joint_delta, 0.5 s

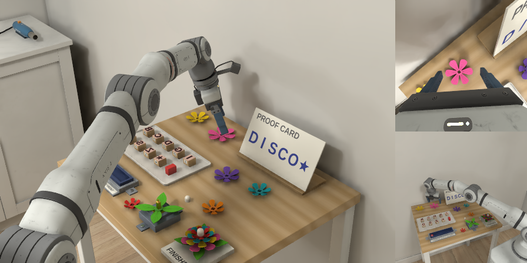R joints -27 70 32 -17 72 71, 786 303 55, 23 -19 -95, -64 -77 0, 92. Torso joints 414. Base. Camera -172 -665 810, 58 65 -50, 73 -68 -4

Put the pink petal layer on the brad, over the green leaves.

R498547406496540496500 B500500500
